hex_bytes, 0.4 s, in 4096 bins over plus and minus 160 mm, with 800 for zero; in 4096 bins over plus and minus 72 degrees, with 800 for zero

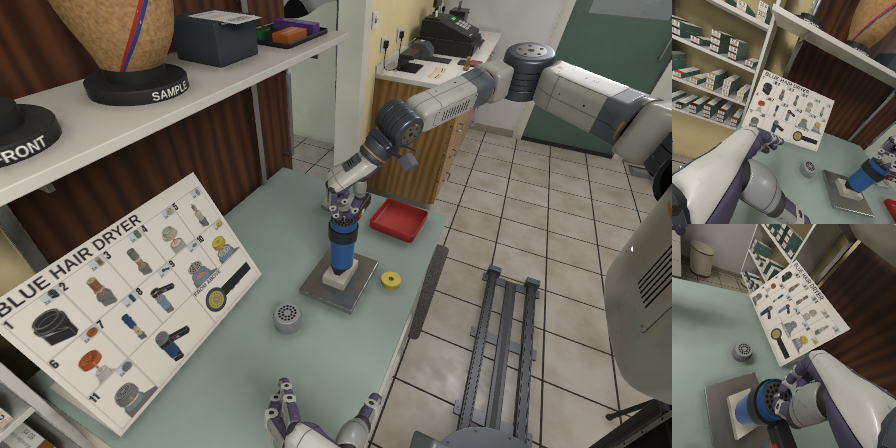R 33 477 602, 0 100 0, -97 0 -24, 0, tips 15 37 124, 16 58 125, 6 44 68, -9 40 60, -21 39 54. L 5 455 202, 10 49 86, 99 0 -11, 96, tips 15 12 123, 21 -106 124, 4 -106 125, -13 -107 122, -28 -104 102. Base. Camera 688, 2 64 77, 100 -3 0

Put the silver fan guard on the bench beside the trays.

7D67F05AD800800800FEE8008008008008008008018027D97F480C7ED7FB80E7F1800800800800800800000800800800800800800800800800800800800800800800800800800
